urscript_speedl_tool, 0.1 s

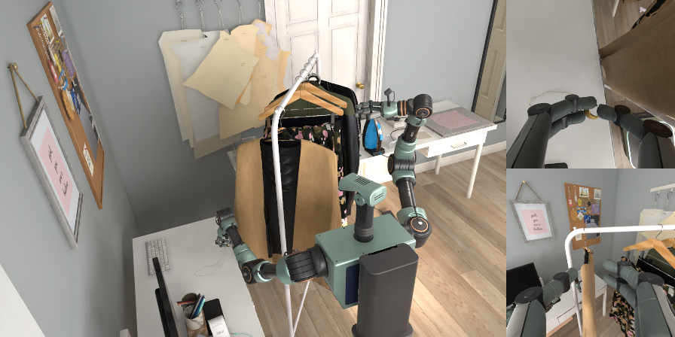R 352 704 1471, -94 15 32, 32 -1 95, 36, tips 0 -27 145, 12 26 147, -12 26 147. L -277 1413 1533, -8 97 21, 99 7 9, 7, tips 0 17 129, 12 -1 130, -12 -14 132. Camera 1545, -5 53 84, 99 10 0

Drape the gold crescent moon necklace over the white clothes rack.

speedl(in_tool([0.086, 0.000, -0.012, 0.00, 0.00, 0.00]), a=5) # right
rq_move(182) # right
set_thumb([0.000, 0.000, 0.000]) # right
set_index([0.000, 0.000, 0.000]) # right
set_middle([0.000, 0.000, 0.000]) # right
speedl(in_tool([0.021, -0.006, -0.085, 0.00, 0.00, 0.00]), a=5) # left
rq_move(255) # left
set_thumb([0.000, 0.000, 0.000]) # left
set_index([0.000, 0.000, 0.000]) # left
set_middle([0.000, 0.000, 0.000]) # left
